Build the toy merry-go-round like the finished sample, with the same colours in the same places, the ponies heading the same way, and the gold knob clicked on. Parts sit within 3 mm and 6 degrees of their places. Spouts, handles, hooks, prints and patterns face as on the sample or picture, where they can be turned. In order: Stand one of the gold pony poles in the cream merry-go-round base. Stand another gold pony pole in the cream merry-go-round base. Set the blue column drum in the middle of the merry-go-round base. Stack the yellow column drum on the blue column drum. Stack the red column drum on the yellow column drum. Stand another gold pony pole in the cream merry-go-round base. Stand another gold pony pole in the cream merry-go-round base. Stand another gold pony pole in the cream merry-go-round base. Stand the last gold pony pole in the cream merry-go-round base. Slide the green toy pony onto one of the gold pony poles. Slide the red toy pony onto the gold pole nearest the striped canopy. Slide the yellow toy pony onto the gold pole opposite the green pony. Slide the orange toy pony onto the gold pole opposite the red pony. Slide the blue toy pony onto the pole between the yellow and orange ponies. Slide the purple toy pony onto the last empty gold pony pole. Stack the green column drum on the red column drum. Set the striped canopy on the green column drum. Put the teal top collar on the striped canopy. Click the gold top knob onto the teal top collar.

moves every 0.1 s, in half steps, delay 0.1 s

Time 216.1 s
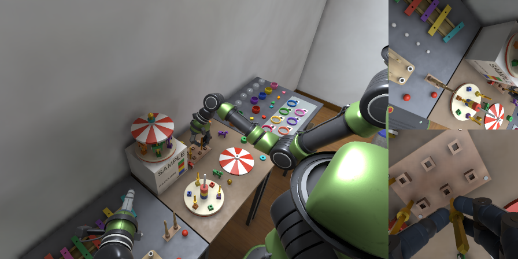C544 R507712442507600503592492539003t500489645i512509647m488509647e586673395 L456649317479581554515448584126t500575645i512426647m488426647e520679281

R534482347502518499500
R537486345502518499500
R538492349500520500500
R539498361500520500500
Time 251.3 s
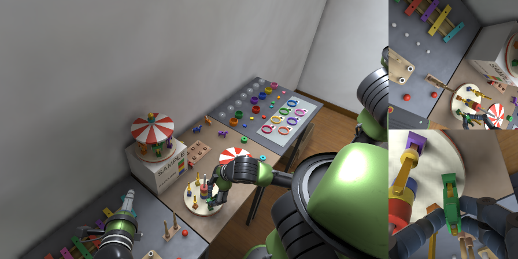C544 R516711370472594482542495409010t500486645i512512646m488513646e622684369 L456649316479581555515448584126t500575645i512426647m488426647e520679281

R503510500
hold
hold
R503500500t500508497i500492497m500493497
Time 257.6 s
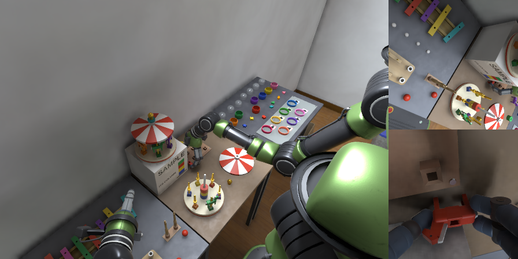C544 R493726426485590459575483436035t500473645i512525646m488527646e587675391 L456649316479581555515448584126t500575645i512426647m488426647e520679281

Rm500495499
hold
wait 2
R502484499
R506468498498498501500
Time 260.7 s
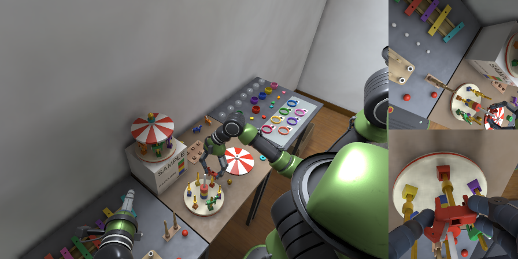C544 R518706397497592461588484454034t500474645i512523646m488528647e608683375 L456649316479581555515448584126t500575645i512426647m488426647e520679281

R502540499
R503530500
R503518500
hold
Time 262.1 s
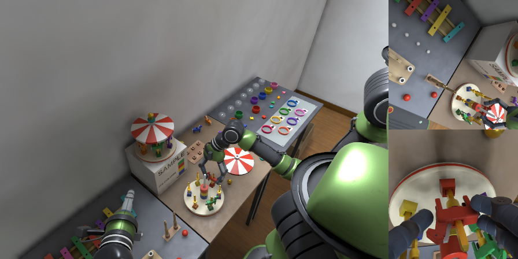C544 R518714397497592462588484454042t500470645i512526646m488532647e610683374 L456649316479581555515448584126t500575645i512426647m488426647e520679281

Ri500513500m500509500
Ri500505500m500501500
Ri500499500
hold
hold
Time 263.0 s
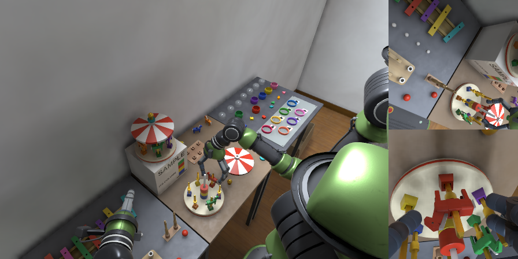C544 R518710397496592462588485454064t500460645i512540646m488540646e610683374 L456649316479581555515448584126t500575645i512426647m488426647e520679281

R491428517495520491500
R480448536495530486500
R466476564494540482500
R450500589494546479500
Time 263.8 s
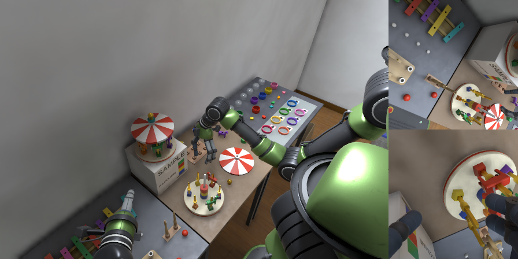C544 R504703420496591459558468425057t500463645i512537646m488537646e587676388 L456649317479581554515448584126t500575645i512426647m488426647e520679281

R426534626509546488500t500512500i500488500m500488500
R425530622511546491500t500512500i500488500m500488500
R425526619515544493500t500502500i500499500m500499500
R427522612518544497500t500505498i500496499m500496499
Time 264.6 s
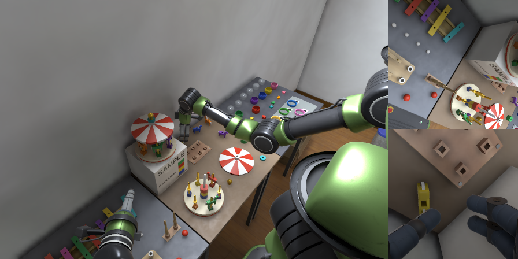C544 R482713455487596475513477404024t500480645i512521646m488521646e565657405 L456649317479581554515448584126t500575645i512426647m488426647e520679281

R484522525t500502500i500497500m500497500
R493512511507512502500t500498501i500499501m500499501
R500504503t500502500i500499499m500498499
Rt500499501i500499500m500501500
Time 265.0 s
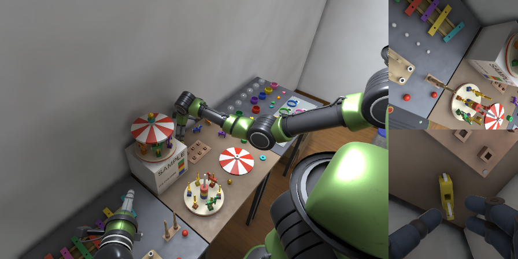C544 R479716458484597482504482402022t500480645i512520647m488519647e563655405 L456649316479581555515448584126t500575645i512426647m488426647e520679281

Rm500501500
Rm500501500
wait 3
Ri500501500
hold
hold
R503514500501502502500
R504530499
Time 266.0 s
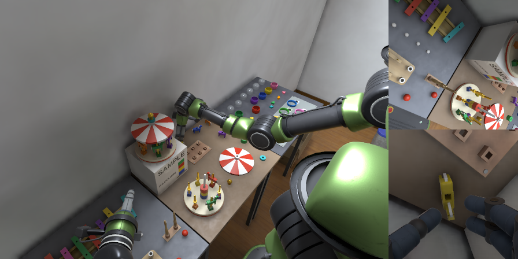C544 R479716458484597482504483402023t500479646i512520646m488520646e563655405 L456649316479581555515448584126t500575645i512426647m488426647e520679281

R504546499
R504548499
R503542500
R503532500
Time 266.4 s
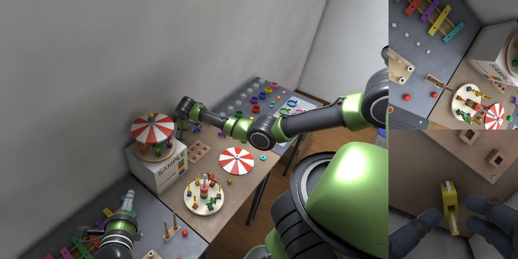C544 R480723458483597483503483402023t500479646i512520646m488520646e563655405 L456649316479581555515448584126t500575645i512426647m488426647e520679281

R503520500
hold
hold
Rt500505499i500496500m500497500
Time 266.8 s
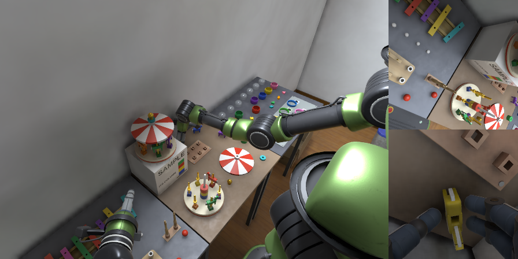C544 R480726458483597483503483401023t500479646i512520646m488520646e562655405 L456649316479581555515448584126t500575645i512426647m488426647e520679281

Rt500506499i500495500m500496500
hold
Rt500505500i500495500m500496500
Rt500504500i500495500m500496500
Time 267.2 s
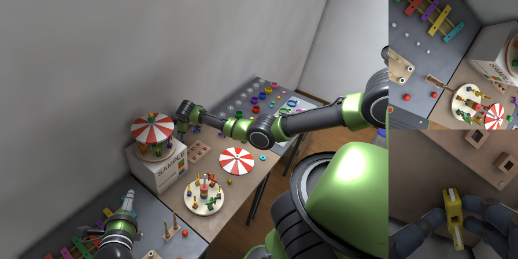C544 R480726458483597483503483401014t500485645i512515647m488516646e562655405 L456649316479581555515448584126t500575645i512426647m488426647e520679281

Rt500499500i500495500m500496500
Rt500502499i500498499m500499499
Rt500507497i500495498m500496498
Rt500513494i500493496m500493497
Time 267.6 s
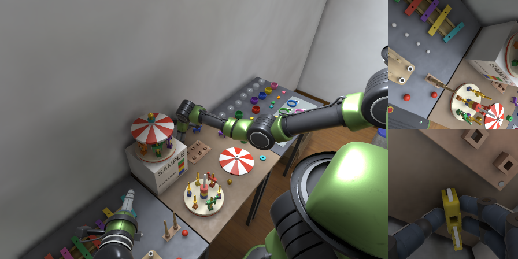C544 R480726458483597483503483401012t500485645i512513647m488514646e562655405 L456649316479581555515448584126t500575645i512426647m488426647e520679281

Rt500513494i500492496m500492497
Rt500512495i500491496m500491497
hold
hold
R503486500
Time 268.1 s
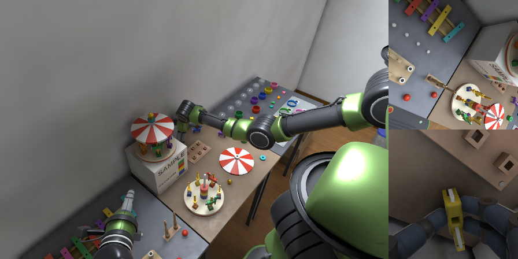C544 R480726458483597483503483401010t500487644i512513646m488514646e562655405 L456649316479581555515448584126t500575645i512426647m488426647e520679281

R504472499
R516452498492496499500
R531436494482492496500
R559422487471486495500
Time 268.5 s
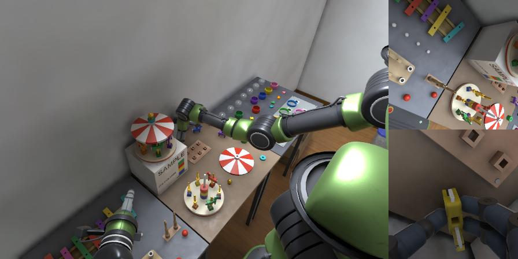C544 R480723458483597482504483402010t500487644i512513646m488514646e563655405 L456649316479581555515448584126t500575645i512426647m488426647e520679281

R582416475465482494500
R595418456466480496500
R595422436470478498500
R584430412477478500500
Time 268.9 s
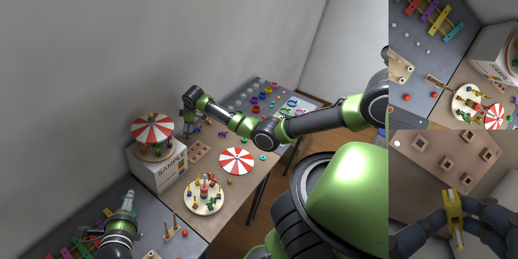C544 R490711454487593466510467406010t500487644i512513646m488514646e569659406 L456649317479581555515448584126t500575645i512426647m488426647e520679281

R568436392484480502500
R549442371494480505500
R534448355502482506500
R520454343508482507500
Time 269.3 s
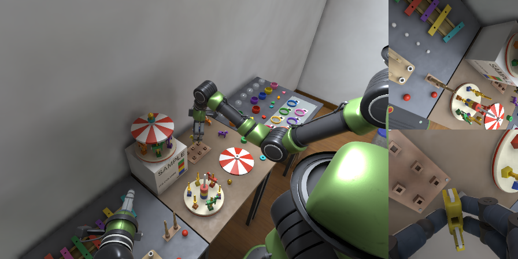C544 R502699436491590457522459411010t500487644i512513646m488514646e580670396 L457649316479581554515448584126t500575645i512426647m488426647e520679281

R508460337515482509500
R497468340520482510500
R494478348526480510500
R491490378527482509500
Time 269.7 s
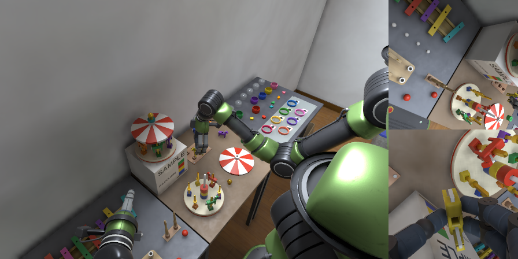C544 R503694415491592462531467411010t500487644i512513646m488514646e584675386 L457649316479581554515448584126t500575645i512426647m488426647e520679281

R494500411527484509500
R498504448518488507500
hold
R501500492t500510497
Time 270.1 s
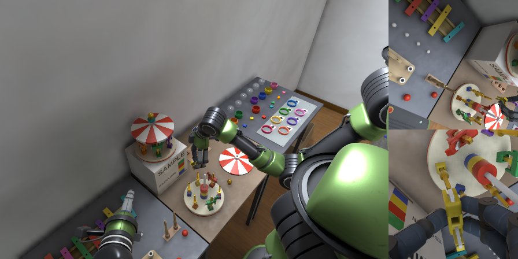C544 R502693398489596475540482410010t500487644i512513646m488514646e588678377 L456649316479581555515448584126t500575645i512426647m488426647e520679281

hold
hold
hold
R507518502504502502500
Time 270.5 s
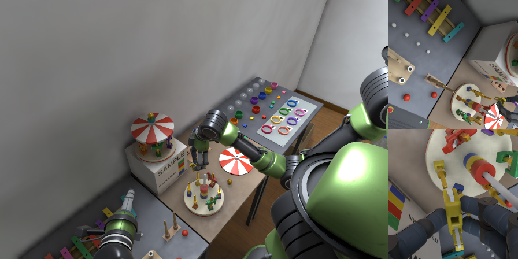C544 R501693397489597476542483411010t500487645i512513646m488514646e589678377 L456649317479581554515448584126t500575645i512426647m488426647e520679281

R512536506506502505500
R512550506508502504500
R510548503
R507540502504500502500
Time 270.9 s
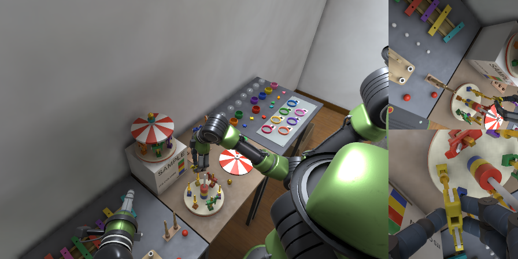C544 R502698398487597479541486410010t500487645i512513646m488514646e592679376 L456649316479581555515448584126t500575645i512426647m488426647e520679281

R504532502
R503532500
R503538500
R502546499
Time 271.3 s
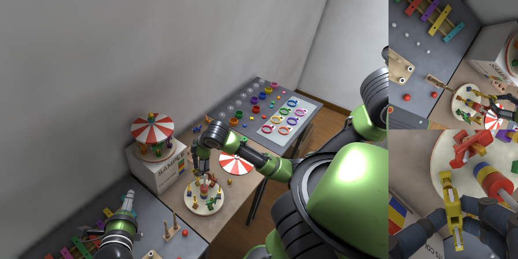C544 R503704398487597480541487410010t500487645i512513646m488514646e595680375 L456649316479581555515448584126t500575645i512426647m488426647e520679281

R502552499
R503546500
R503536500
hold
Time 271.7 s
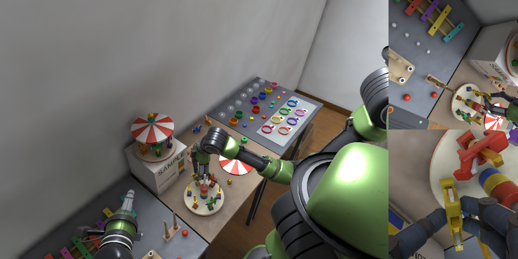C544 R503712398487597480541487410010t500487645i512513646m488514646e598681374 L456649316479581555515448584126t500575645i512426647m488426647e520679281

hold
R503502500
hold
hold
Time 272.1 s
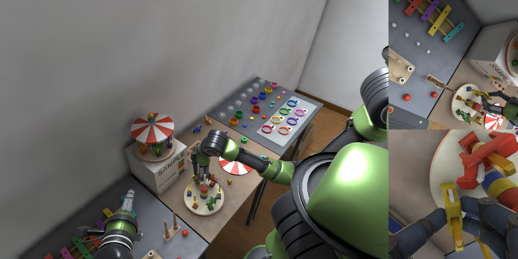C544 R503714398487597481541488410010t500487645i512513646m488514646e598681374 L456649316479581555515448584126t500575645i512426647m488426647e520679281

Rt500505498i500495499m500495499
Rt500499500i500499500m500499500
Rt500498500i500502500m500501500
Rt500497500i500503500m500503500
Ri500503500m500503500
Rt500498500m500503500
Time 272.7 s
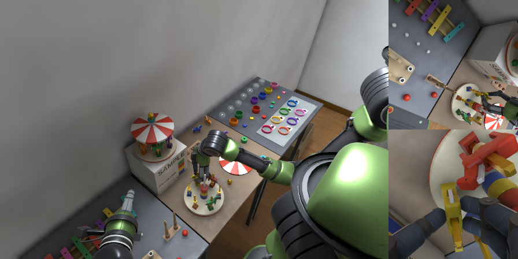C544 R503714398487597480541488410014t500485645i512515646m488516646e599681374 L456649316479581555515448584126t500575645i512426647m488426647e520679281

Rt500497500m500501500
Ri500501500
R503484500i500501500
R503456500
R501436502500504500500i500501500
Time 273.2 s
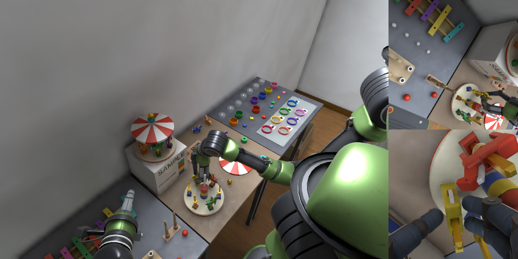C544 R503714398487597481541488410019t500481645i512517646m488518646e599681374 L456649316479581555515448584126t500575645i512426647m488426647e520679281

R501428504497508500500
R502440522496518498500
R500460553494532495500
R499478590492542493500
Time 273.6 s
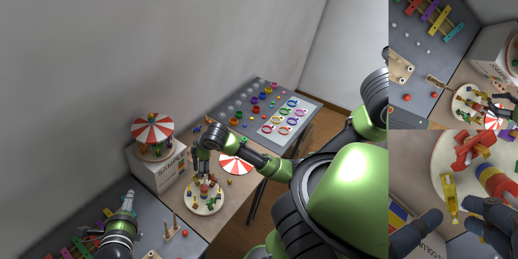C544 R503703400486597480536486408020t500481645i512518646m488518646e594680376 L456649316479581555515448584126t500575645i512426647m488426647e520679281

R498494625491548492500
R500502650494550492500
R503508664495550494500
R507512669496548495500
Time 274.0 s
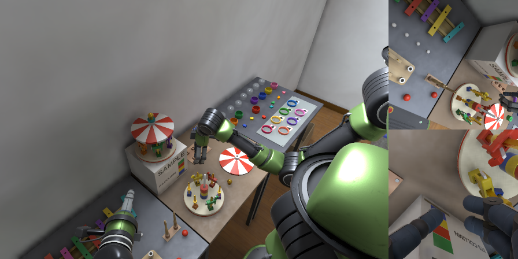C544 R502702416485597479515481403020t500481645i512518646m488518646e588677381 L456649316479581555515448584126t500575645i512426647m488426647e520679281

R511514671498546494500
R516516670499546496500
R521518671499546496500
R527520669500546497500m500501500
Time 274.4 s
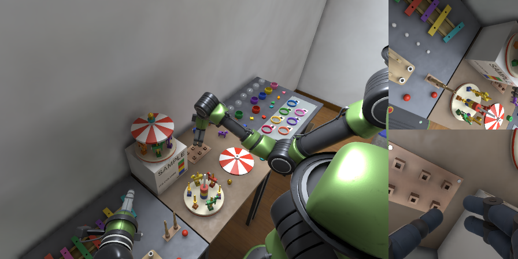C544 R503705446483597481486479403020t500481645i512518646m488518646e580670396 L456649316479581555515448584126t500575645i512426647m488426647e520679281

R534520668503548498500
R542522665504548499500
R547524661506550501500
R550528656506554501500
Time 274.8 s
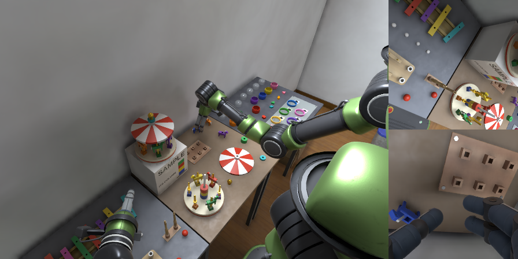C544 R507708469480597486464479409020t500481645i512518646m488519646e577665406 L456649317479581555515448584126t500575645i512426647m488426647e520679281

R554532648507558502500
R548532624510556503500
R539530589508550504500
R523522553507538502500
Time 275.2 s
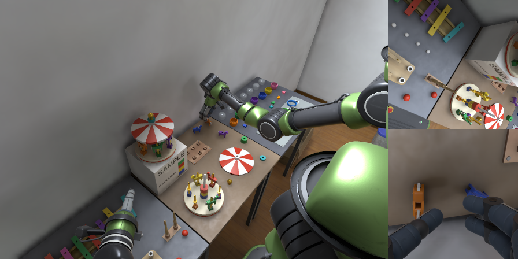C544 R515713493477597495439481423020t500481645i512518646m488519646e575656418 L457649317479581554515448584126t500575645i512426647m488426647e520679281

R514512525504524502500
hold
hold
hold
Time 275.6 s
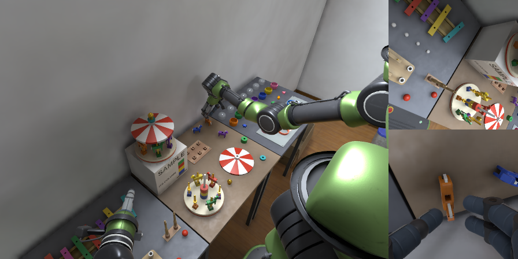C544 R517716500475597501427482434020t500481645i512518646m488519646e575653422 L457649317479581554515448584126t500575645i512426647m488426647e520679281

hold
R499516498
R499532498502498499500
R499544498
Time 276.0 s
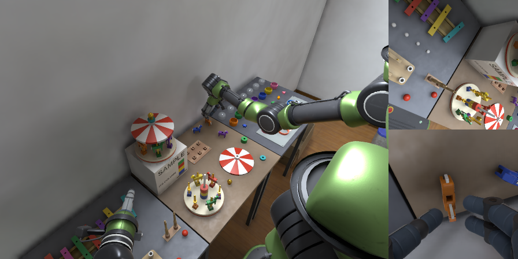C544 R517717500475597502427482434020t500481645i512518646m488519646e575653422 L457649317479581554515448584126t500575645i512426647m488426647e520679281

R499548498
R499542498500500500500
R502534499
R503520498
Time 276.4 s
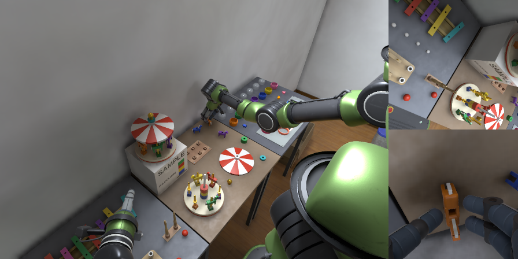C544 R517724500476597502427483434020t500481645i512518646m488519646e574651423 L457649317479581554515448584126t500575645i512426647m488426647e520679281

hold
hold
Rt500503500i500496500m500496500
Rt500504500
Ri500495500m500496500
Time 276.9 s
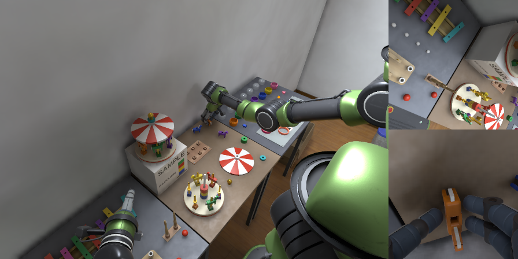C544 R517726500476597502427483434020t500481645i512518646m488518646e573651423 L457649317479581554515448584126t500575645i512426647m488426647e520679281

Rt500504500i500495500m500495500
R502498499t500504500i500495500
Rt500499500i500500499m500498500
Rt500504498i500497498m500497498
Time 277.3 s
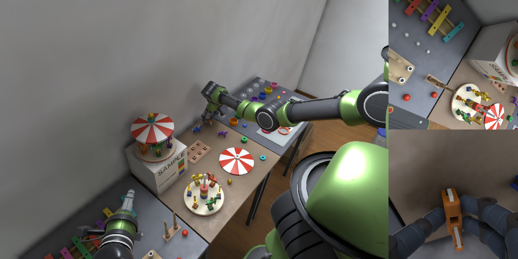C544 R517726500476597502427483434012t500485646i512513647m488514647e573651423 L457649317479581554515448584126t500575645i512426647m488426647e520679281

Rt500509496i500493497m500494497
Rt500514494i500490496m500492496
Rt500512495i500491497m500492497
hold
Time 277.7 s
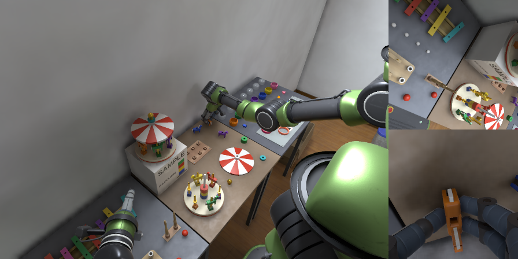C544 R517727500476597502427483434010t500486645i512513646m488513646e573650423 L457649317479581554515448584126t500575645i512426647m488426647e520679281

hold
R502488499i500491497
R502478499501502502500
R503474498502508509500
R505478494501518517500
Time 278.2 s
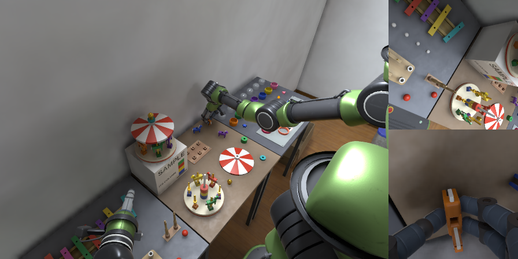C544 R517725500476597502427483434010t500486644i512513646m488513646e573651423 L457649317479581554515448584126t500575645i512426647m488426647e520679281

R507478487500532530500
R507476477499544538500
R508474461497554545500
R507470447495558549500
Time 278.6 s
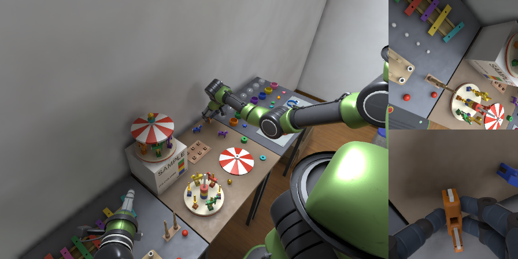C544 R517722499464593507421474445010t500486644i512513646m488513646e579658419 L457649317479581554515448584126t500575645i512426647m488426647e520679281

R505466428492564552500
R503462412489568551500
R497458391485572552500
R494456375479576552500
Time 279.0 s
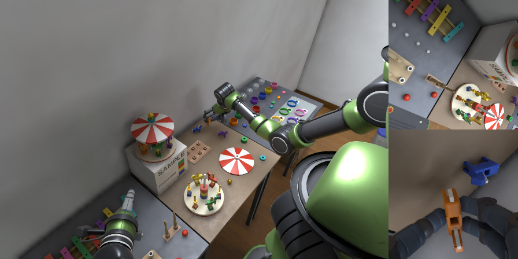C544 R517717489445581520417450474010t500486644i512513646m488513646e589670407 L457649317479581554515448584126t500575645i512426647m488426647e520679281

R489456359475580550500
R485454347470580546500
R480454341466580541500
R475454337463578537500
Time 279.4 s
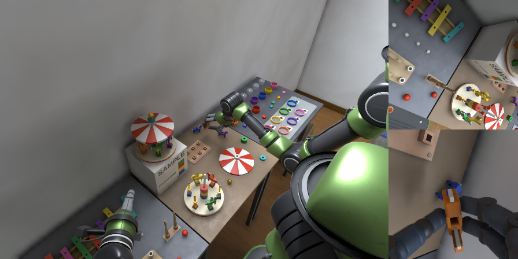C544 R515709469437568538431429514010t500486644i512513646m488513646e598678391 L457649316479581554515448584126t500575645i512426647m488426647e520679281

R471456335460576531500
R467456336460574526500
R462458337458570520500
R459458337457568516500
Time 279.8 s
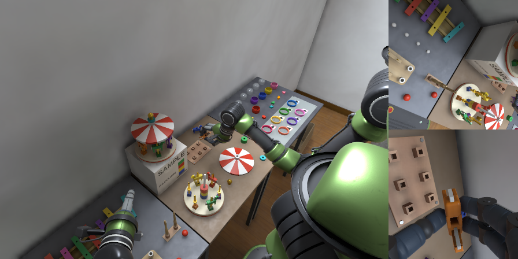C544 R510702444444565550460425552010t500486644i512513646m488513646e603681380 L457649316479581554515448584126t500575645i512426647m488426647e520679281

R455458338455566510500
R452458337454566506500
R451460338450566501500
R451462338449566496500
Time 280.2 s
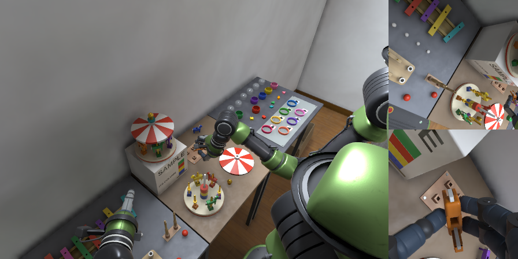C544 R504696419458574553489438578010t500486644i512513646m488513646e599681377 L456649316479581554515448584126t500575645i512426647m488426647e520679281

R453468339446568489500
R461474343444568483500
R477486356443568476500
R496500377443566469500
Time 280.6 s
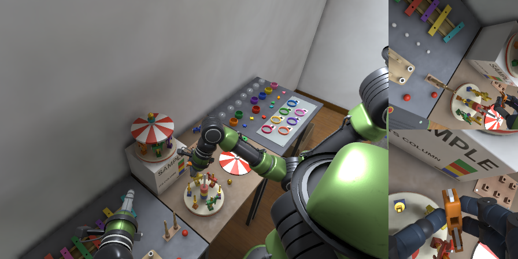C544 R497691393479589541519462591010t500486644i512513646m488513646e586677374 L456649316479581554515448584126t500575645i512426647m488426647e520679281

R519516407446562463500
R537530436449556461500
R540532464459546463500
R532526483468536469500
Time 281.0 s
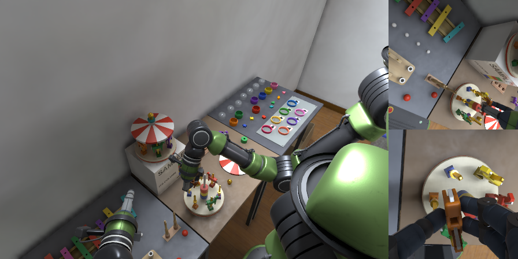C544 R498693376507598516545482588010t500486644i512513646m488513646e579674374 L456649316479581555515448584126t500575645i512426647m488426647e520679281

R519516492481522479500
hold
R506502498496504495500
hold
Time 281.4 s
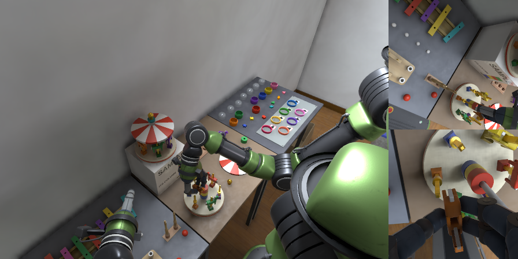C544 R502697373522598501556487582010t500486644i512513646m488513646e579674375 L456649316479581555515448584126t500575645i512426647m488426647e520679281

hold
hold
R491512495501500502500
R483522488503498500500
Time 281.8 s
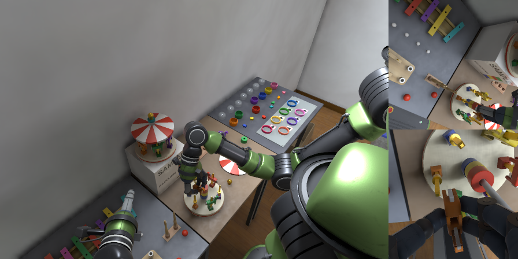C544 R503697373523597500557487581010t500486644i512513646m488513646e579674375 L456649316479581555515448584126t500575645i512426647m488426647e520679281

R482530486
R490532490503498500500
R496530495
R502528499501500502500
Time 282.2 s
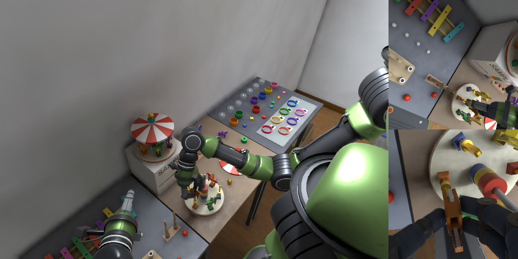C544 R500702371523597502556486582010t500486644i512513646m488513646e578674374 L456649316479581555515448584126t500575645i512426647m488426647e520679281

R503530500
R506536501
R506546501
R506550501
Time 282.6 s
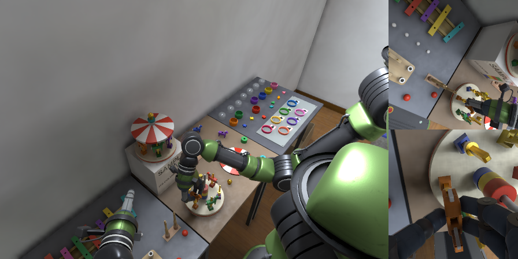C544 R500707371522597502556486582010t500486644i512513646m488513646e579674374 L456649316479581555515448584126t500575645i512426647m488426647e520679281

R506544501
R504532499
R504520499
hold
